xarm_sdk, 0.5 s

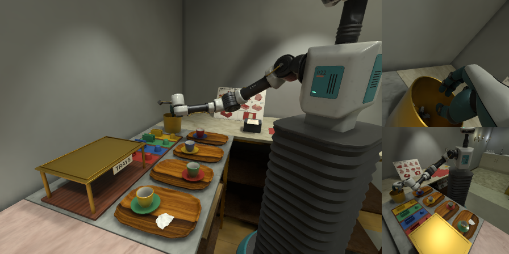R 307 -809 130, -16 -42 -89, -31 -84 45, 20, tips 15 29 124, 24 64 125, 6 65 125, -10 40 66, -22 40 59. Base. Camera 819 286 445, -49 -81 -32, -86 51 2
arm.set_servo_cartesian([307.3, -808.8, 130.5, 153.0, 0.1, -20.4])
arm.set_gripper_position(179)
arm.move_thumb(15.0, 29.3, 124.3)
arm.move_index(23.8, 64.5, 125.3)
arm.move_middle(6.2, 64.6, 125.4)
arm.move_ring(-10.0, 39.9, 66.2)
arm.move_little(-21.7, 39.5, 59.2)
base.move(0.0, 0.0, 0.0)

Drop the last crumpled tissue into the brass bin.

arm.set_servo_cartesian([336.1, -752.3, 153.0, 154.5, 2.5, -9.5])
arm.set_gripper_position(177)
arm.move_thumb(14.9, 29.4, 124.3)
arm.move_index(23.3, 64.3, 125.4)
arm.move_middle(6.2, 65.0, 125.0)
arm.move_ring(-10.1, 39.9, 66.2)
arm.move_little(-21.5, 39.6, 59.4)
base.move(0.1, 0.0, 0.0)
